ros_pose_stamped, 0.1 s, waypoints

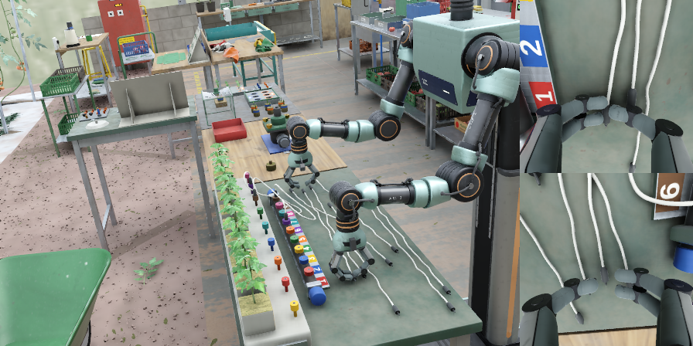R 521 -250 31, -1 -9 -100, 100 -7 0, 20, tips 0 -19 129, 12 18 131, -12 18 130. L 522 322 11, 0 9 -100, -100 2 0, 2, tips 0 11 129, 12 -7 131, -12 -10 131. Base. Camera 854 1434 843, -10 -91 -40, -98 16 -12
right_pose: {position: {x: 0.5206, y: -0.2500, z: 0.0311}, orientation: {x: 0.730, y: 0.682, z: -0.032, w: 0.029}}
right_gripper: {position: 0.0200}
right_thumb: {thumb_x: 0.0000, thumb_y: -0.0190, thumb_z: 0.1292}
right_index: {index_x: 0.0115, index_y: 0.0183, index_z: 0.1307}
right_middle: {middle_x: -0.0115, middle_y: 0.0179, middle_z: 0.1304}
left_pose: {position: {x: 0.5220, y: 0.3220, z: 0.0110}, orientation: {x: -0.699, y: 0.714, z: 0.031, w: 0.031}}
left_gripper: {position: 0.0024}
left_thumb: {thumb_x: 0.0000, thumb_y: 0.0111, thumb_z: 0.1291}
left_index: {index_x: 0.0115, index_y: -0.0066, index_z: 0.1310}
left_middle: {middle_x: -0.0115, middle_y: -0.0102, middle_z: 0.1306}
base: {forward: 0.0000, left: 0.0000, turn_left: 0.000}

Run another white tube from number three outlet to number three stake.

right_pose: {position: {x: 0.5201, y: -0.2493, z: 0.0306}, orientation: {x: 0.730, y: 0.682, z: -0.032, w: 0.030}}
right_gripper: {position: 0.0207}
right_thumb: {thumb_x: 0.0000, thumb_y: -0.0192, thumb_z: 0.1291}
right_index: {index_x: 0.0115, index_y: 0.0181, index_z: 0.1308}
right_middle: {middle_x: -0.0115, middle_y: 0.0181, middle_z: 0.1302}
left_pose: {position: {x: 0.5220, y: 0.3229, z: 0.0101}, orientation: {x: -0.698, y: 0.715, z: 0.024, w: 0.029}}
left_gripper: {position: 0.0000}
left_thumb: {thumb_x: 0.0000, thumb_y: -0.0051, thumb_z: 0.1178}
left_index: {index_x: 0.0115, index_y: 0.0086, index_z: 0.1214}
left_middle: {middle_x: -0.0115, middle_y: 0.0047, middle_z: 0.1215}
base: {forward: 0.0000, left: 0.0002, turn_left: 0.000}
